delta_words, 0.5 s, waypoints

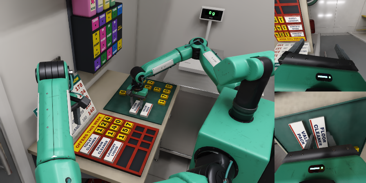R 35 806 1053, 0 100 0, -94 0 35, 43. L -209 519 529, 0 100 0, -52 0 -85, 110. Camera 1730, 3 56 83, 100 -5 0

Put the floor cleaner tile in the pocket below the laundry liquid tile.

R right 1 up 18 near 1 tipaway 0 close 11 L right 0
